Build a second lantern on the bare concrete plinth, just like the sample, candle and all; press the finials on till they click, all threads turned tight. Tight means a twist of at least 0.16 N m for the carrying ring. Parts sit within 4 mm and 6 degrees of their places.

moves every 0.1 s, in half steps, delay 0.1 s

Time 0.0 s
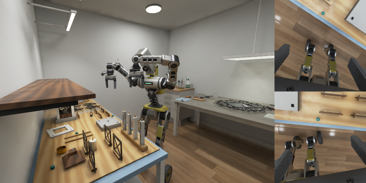C510 R431546562500600500420500560110e435489634 L497536496500600500420500560110e569486496

hold
R500494500 L500494500
R500480500e500482500 L500480500e500482500
R500464500e500464500 L500464500e500464500
R500456500e500456500 L500456500e500456500
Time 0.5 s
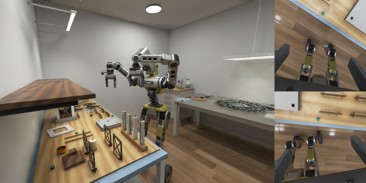C510 R431542562500600500420500560110e435488634 L497533496500600500420500560110e569485496

R500458500e500458500 L500458500e500458500
R500466500e500460500 L500466500e501460498
R500482500e498476499 L500482500e501476498
hold
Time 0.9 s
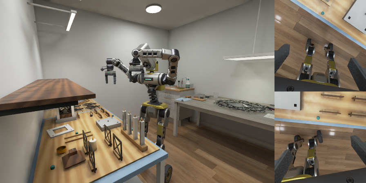C510 R431534562500600500420500560110e435478634 L497524496500600500420500560110e569475496

hold
L500498500
hold
hold
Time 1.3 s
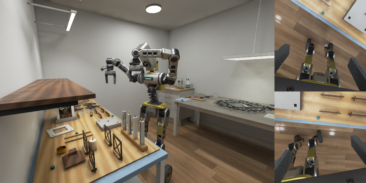C510 R431534562500600500420500560110e435477634 L497524496500600500420500560110e569475496

hold
R495498504500504500500
R491496508499508502500
R486496515499512502500
R483496519499518502500
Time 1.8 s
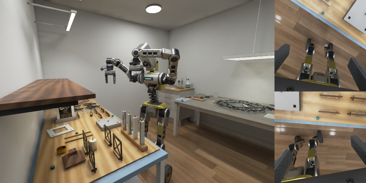C510 R430533563499600500422500563110e435478635 L497524496500600500420500560110e569474496

R479494524498524503500e508500526
R474494531498526503500e511500531
R472492537496530502500e511506536
R470494540497536500500e508512539
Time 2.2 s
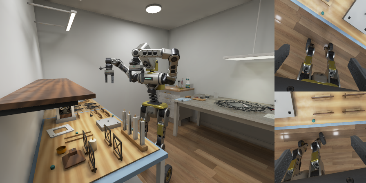C510 R425532568498600498433500575110e436478641 L497524496500600500420500560110e569474496

R470496543497538500500e510514540
R471500545496540499500e509518544
R473502549494544498500e509524547
R474506551494546498500e508528546
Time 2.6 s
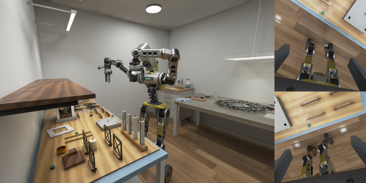C510 R419532578497600496457503590110e438482650 L497524496500600500420500560110e569474496

R477512547494546495500e507532543
R481516545493546492500
R485520544494548491500
R488526536496548489500e502544534
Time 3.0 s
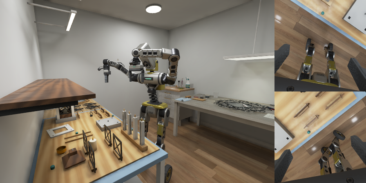C510 R413534588499600491492509599110e439490660 L497524496500600500420500560110e569474496

R493530530495544486500e497550528
R495534524495542486500e496554525
R499534514498542486500e492554517
R504536505499540484500e488552509
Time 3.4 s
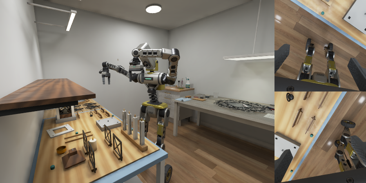C510 R411540595504599486527513595110e439500667 L497524496500600500420500560110e569474496

R507536498499536484500e486550502
R509534492501532486500e484550498
R509530484502530487500e480548490
R511528478504528491500e478542483
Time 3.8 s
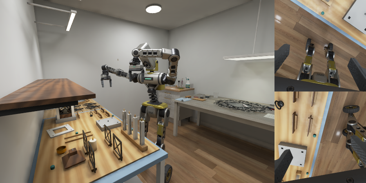C510 R413548595512598483554508584110e436512668 L497524496500600500420500560110e569474496

R512526474506526492500e477536480
R512520471506524492500e475528473
R513516470508522493500e477522470
R513512470510520497500
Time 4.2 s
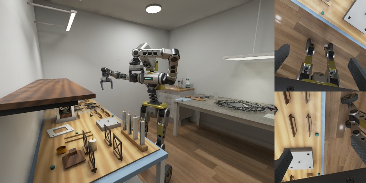C510 R415554590515598484570501571110e432520663 L497524496500600500420500560110e569474496

R512508471510520500500
R511504473509518502500e482506471 Le500500500
R507502475508516503500e485498471
R507498475509518504500e483492469 Le500500500
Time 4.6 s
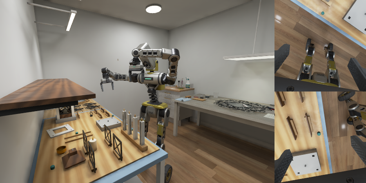C510 R418556583514598489580495560110e427523656 L497524496500600500420500560110e569474496

R507498478510516507500e486492469
R503494482508514509500e488492473
R502494487507512508500e490488477 Le500500500
R501494488507512508500e493486482
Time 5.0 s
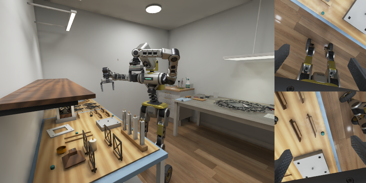C510 R419555579508600494587496549110e424521650 L497524496500600500420500560110e569474496

R501494488505510506500e493488482
R500494490505508506500e495488486
R499496494504508505500
R498496496502506504500
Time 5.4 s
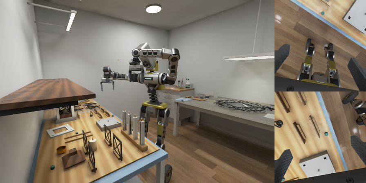C510 R419554576502600498591498542110e422518646 L497524496500600500420500560110e569474496

R500498497502504504500
hold
hold
hold
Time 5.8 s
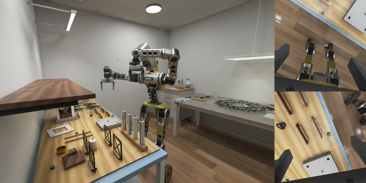C510 R419553576500600500592500539110e422518645 L497524496500600500420500560110e569475496

B500500501
B500500508
B500500520
B500500533
R500498497 B500500544
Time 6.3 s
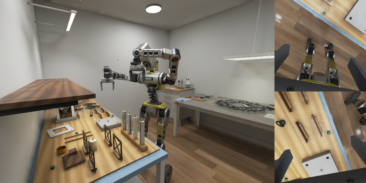C510 R419553572500600500591500541110e420518642 L499524495500600500418500558110e572475497

L501500498 B500500554
R501500498 L503500500 B500500562
L503500500 B500500568
R501500498 B500500573
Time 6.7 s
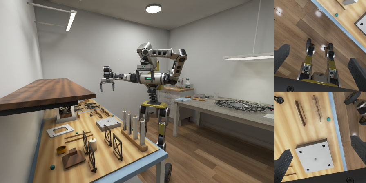C510 R425553553500600500583500555110e414518621 L516524489500600500410500544110e587475503

B500500575
B500500575
B500500573
B500500570
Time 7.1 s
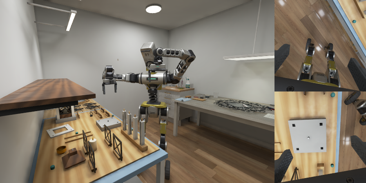C510 R437553527500600500569500573110e412518591 L541524486500600500403500523110e607475515

L500500500 B500500563
B500500555
R499500502 B500500545
B500500535
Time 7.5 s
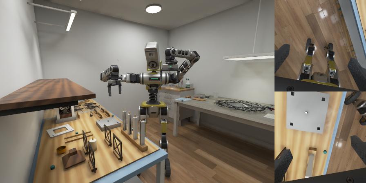C510 R453553507500600500553500585110e415518566 L562524488500600500400500503110e621475529

R499500502 L497500500 B500500523
B500500510
R497500500 B505500502
B516500501
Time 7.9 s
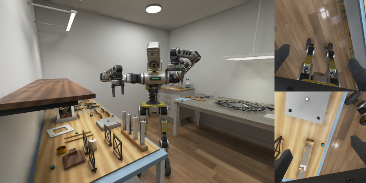C510 R460553501500600500546500589110e418518556 L570524489500600500400500496110e626475535

B530500503
R502502494 B543500505
B552500505
B558500506
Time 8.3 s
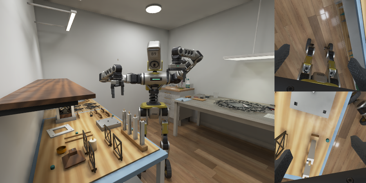C510 R460553489500600499546501589110e418518544 L571524478500600500400500495110e627475524

B561501506
B560501506
B557500506
B550500506
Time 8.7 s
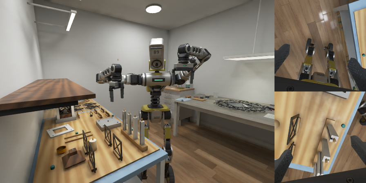C510 R464553461500600500544500590110e421518515 L575524452500600500400500493110e629475499

B541500504
B529500503
B516500502
hold
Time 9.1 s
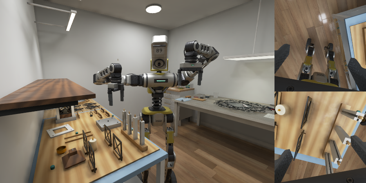C510 R467553441500600500543500590110e422518495 L578525433500600500400500492110e631475482

hold
hold
hold
hold
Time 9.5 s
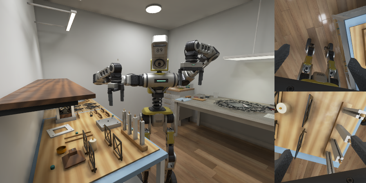C510 R467553440500600500543500590110e423518494 L578524433500600500400500492110e632475481

hold
hold
R485508496496510502500
R469520491492522507492
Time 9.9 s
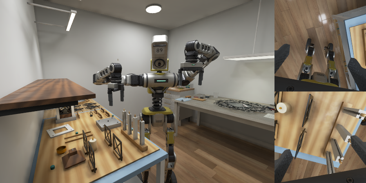C510 R466553440500600499544501590110e423518494 L578524433500600500400500492110e632475481

R447534487486540509500
R428544483479556511494
R416550479476562509500
R411552478472564507491
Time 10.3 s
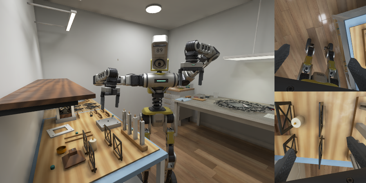C510 R453561437491599489571515569096e420521501 L578524433500600500400500492110e632475481

R403556476472566501500
R397558474472564494494
R393554472469560491500
R395548470465558493495
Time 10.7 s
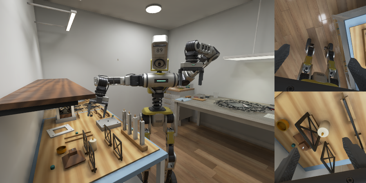C510 R432574431483595475594523524081e418523512 L578524433500600500400500492110e632475481

R396544469459554494500
R397544467458550493500
R403554469464542491500
R411566472474534485500
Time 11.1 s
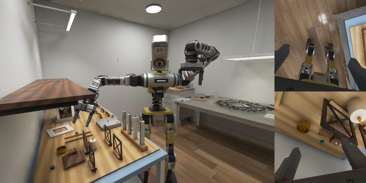C510 R409584425474587457596518479076e418524519 L578524433500600500400500492110e632475481

R421576475486528482500
R433582476495522481497
R450574477499514484497
R465558481500510490500
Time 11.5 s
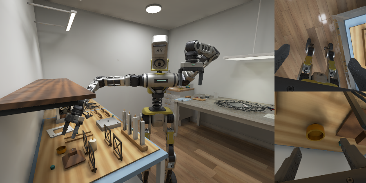C510 R392601420477586455591503459073e418525511 L578524433500600500400500492110e632475481

R481540483
R491524488498502499500
R498512493
hold
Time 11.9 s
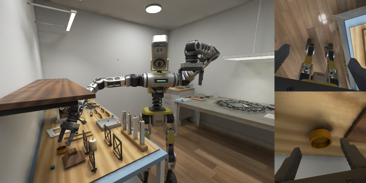C510 R388609417478587455590500456073e420528503 L578524433500600500400500492110e632475481

R501500498
hold
R501500498
R498510493
R494520488
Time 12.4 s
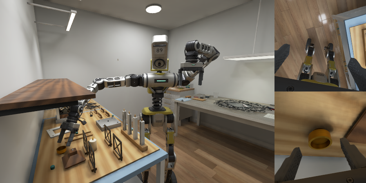C510 R388609416478587455590500456073e420528502 L578524433500600500400500492110e632475481

R492530484
R492534481
R494528485
R496518489
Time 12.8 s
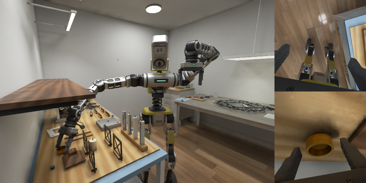C510 R387616413478587455590500456073e422531496 L578524433500600500400500492110e632475481

hold
hold
hold
R500500500500500500460
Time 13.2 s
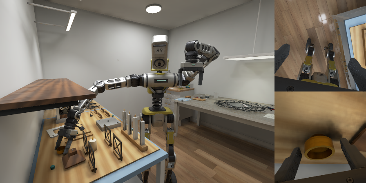C510 R386617412478587455590500456073e423533493 L578524433500600500400500492110e632475481

R500500500500500500460
R500500500500500500460
R500500500500500500490
R500500500500500500490
R500500500500500500490
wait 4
R500486500
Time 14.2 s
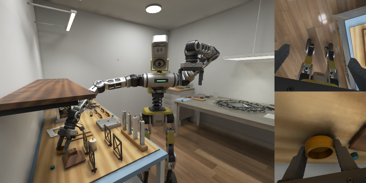C510 R386617412478587455590500456049e423533493 L578524433500600500400500492110e632475481

R499470504
R495454519
R495444536
R496444562
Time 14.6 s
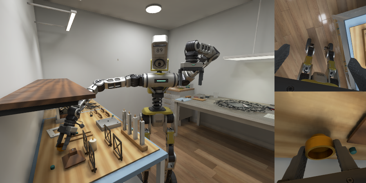C510 R386611413478587455590500456049e421530498 L578524433500600500400500492110e632475481

R503452582
R523464583
R547478573
R571492562
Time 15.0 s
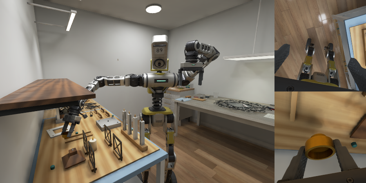C510 R387601429478586455590500456049e418524517 L578524433500600500400500492110e632475481

R587500548e503492555
R587502524e503500530
R582500502
R570502490
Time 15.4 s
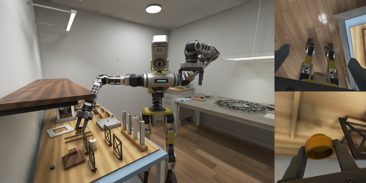C510 R404599439478586455590500456049e418521530 L578524433500600500400500492110e632475481

R556502485
R538502486
R524500491
R511500496
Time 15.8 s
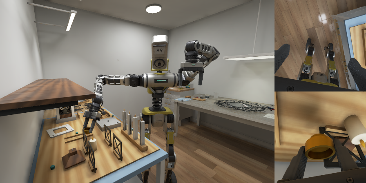C510 R417599437478587455590500456049e418522526 L578524433500600500400500492110e632475481

hold
hold
hold
B499500497
B499500487
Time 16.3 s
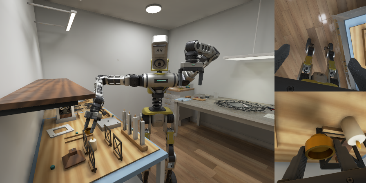C510 R418600436478587455590500456049e418522525 L578524433500600500400500492110e632475481

B500500472
R499500502 L497500500 B501500458
R498500503 B500500447
B500500438
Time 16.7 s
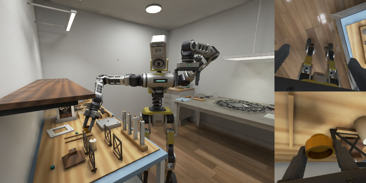C510 R411599446475587457586500449049e417522536 L570524431500600500400500499110e627475474

L499500502 B500500432
B500500428
L498500499 B500500428
R499500502 B500500431
